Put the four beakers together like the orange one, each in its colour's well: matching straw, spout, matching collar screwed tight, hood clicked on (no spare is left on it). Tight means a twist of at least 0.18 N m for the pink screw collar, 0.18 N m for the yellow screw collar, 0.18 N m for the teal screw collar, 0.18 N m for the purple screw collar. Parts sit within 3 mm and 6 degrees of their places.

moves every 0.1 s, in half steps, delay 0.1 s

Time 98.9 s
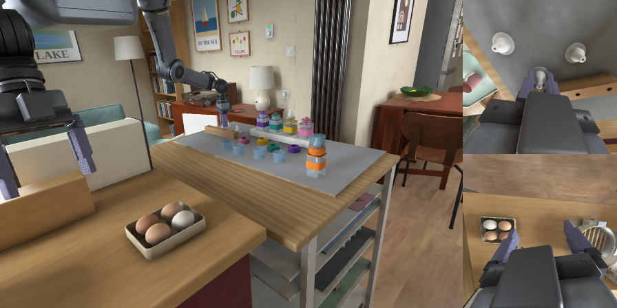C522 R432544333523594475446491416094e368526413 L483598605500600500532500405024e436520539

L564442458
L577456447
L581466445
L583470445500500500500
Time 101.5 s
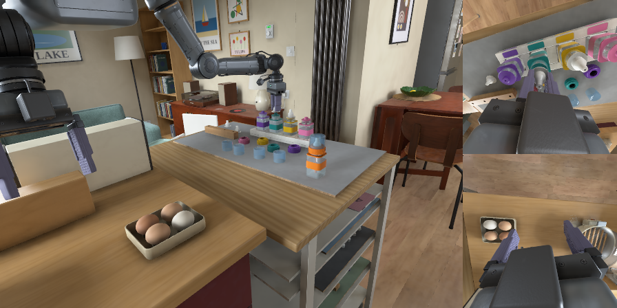C522 R432544333523594475446491416094e368526413 L547576562500600500532500405024e470517526

L500518500e499496516
L500512502
L500504502
hold
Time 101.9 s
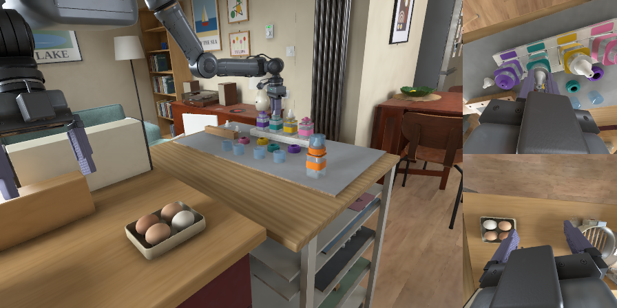C522 R432544333523594475446491416094e368526413 L547580562500600500532500405024e470517528

hold
hold
L500502500500500500516
hold
hold
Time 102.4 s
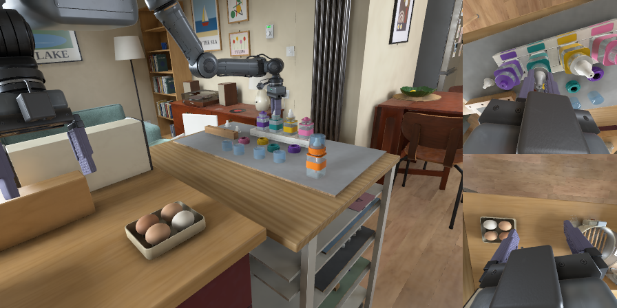C522 R432544333523594475446491416094e368526413 L547580562500600500532500405026e470517528

hold
hold
hold
L500496500
L500484500
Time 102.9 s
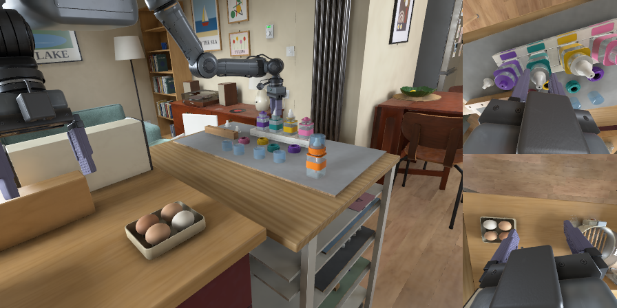C522 R432544333523594475446491416094e368526413 L547580562500600500532500405040e470517528

L500466500
L495438506500496498500
L487422515500494496505
L464450537502492496500
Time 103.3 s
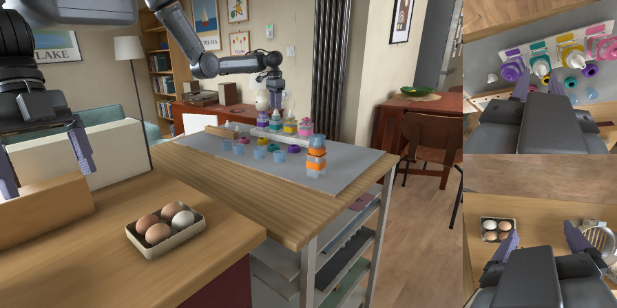C522 R432544333523594475446491416094e368526413 L546567564502600500535499406040e473517521

L444490559502492496500
L433518570502492496500
L433530570503492494500
L435534568503492494500
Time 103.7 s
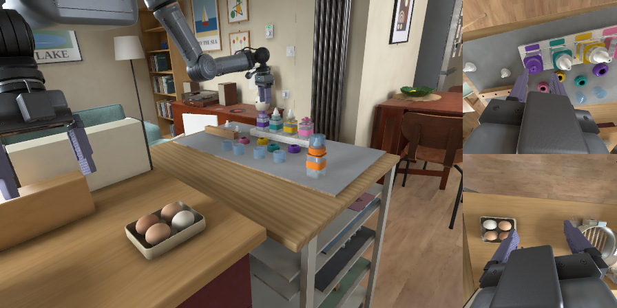C522 R432544333523594475446491416094e368526413 L533569578506600502541499409045e466520523

L433536570502494496500
L435536570504494496500
L435536568505492494500
L433536568503492494500e448496545
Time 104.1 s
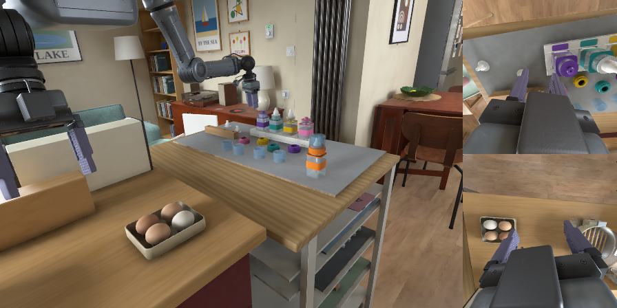C522 R432544333523594475446491416094e368526413 L518577593509599505545500411045e455521530

L435534568503494494500
L437532571502494496500
L433536568502492496500
L435534568505492494500
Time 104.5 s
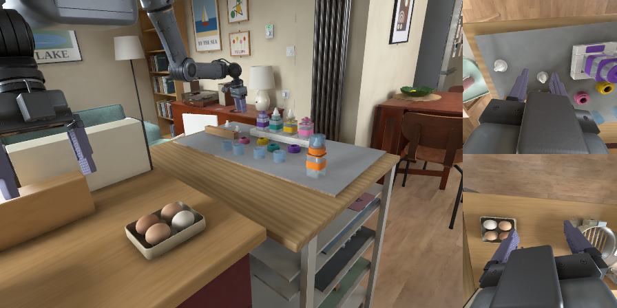C522 R432544333523594475446491416094e368526413 L504585609513599507550500413045e444519541

L435534568505492494500
L437534569502494496500
L440532565502494496500
L453522548504494496500
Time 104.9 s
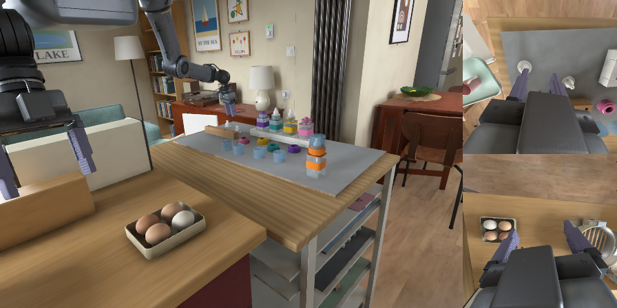C522 R432544333523594475446491416094e368526413 L490593624516598510554500416045e437514550

L469516529
L487508513
L497500506
hold
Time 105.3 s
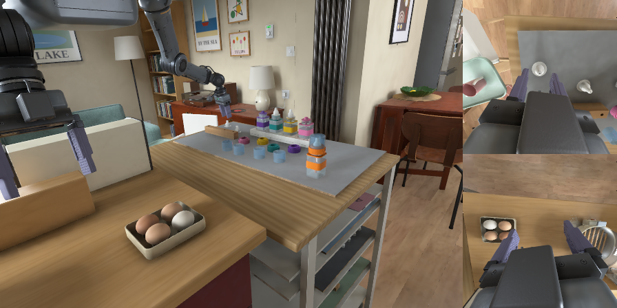C522 R432544333523594475446491416094e368526413 L486595628516598511556500417045e436513552

hold
hold
L500516498
L502534498
L502548498
